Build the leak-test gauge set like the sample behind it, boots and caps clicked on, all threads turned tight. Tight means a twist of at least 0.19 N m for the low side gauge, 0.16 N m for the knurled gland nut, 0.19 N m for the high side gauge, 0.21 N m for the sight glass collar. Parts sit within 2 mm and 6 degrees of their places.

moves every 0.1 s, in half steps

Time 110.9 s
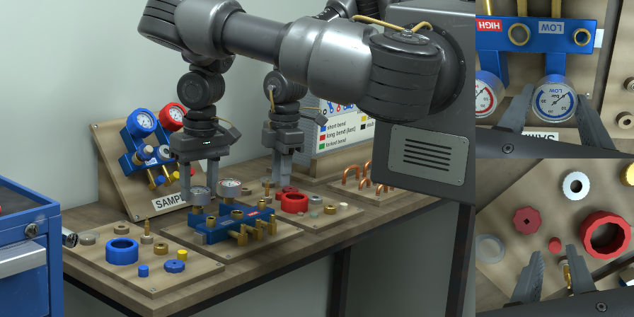C517 R532639660500600500541500409028e576538688 L489633615500600500414500450049e480538560

L500502500500616500500e511474510
L500502500500616500500
L500502500500618500500e515472512
L500502500500618500500
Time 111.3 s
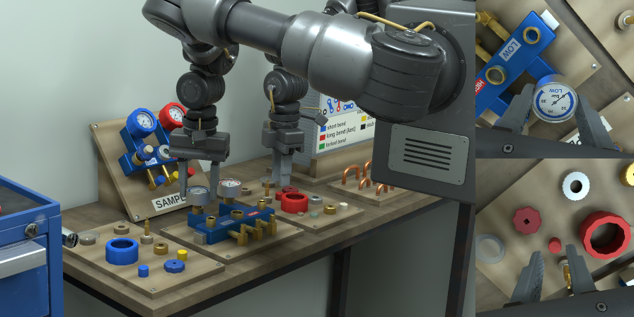C517 R532639660500600500541500409028e576538688 L489633615501600500405501530049e482532562

L500502500500618500500
L500502500501618502500e510486508
L500502500501618502500e501500502
L500502500501618502500e497508499
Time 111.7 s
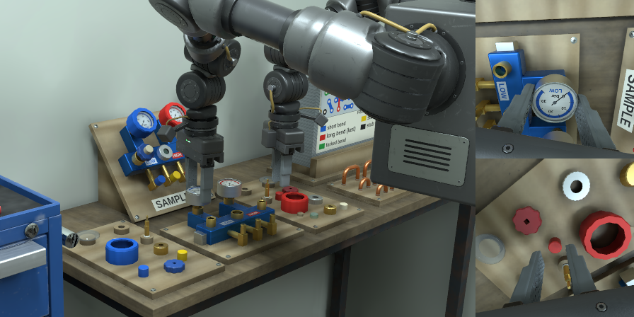C517 R532639660500600500541500409028e576538688 L489633615501600500458500591049e484529563

L500502500501618502500
L500502500501618502500e500500500
L500502500500618500500e501502502
Re500494500 L501502502500616500500e499502498
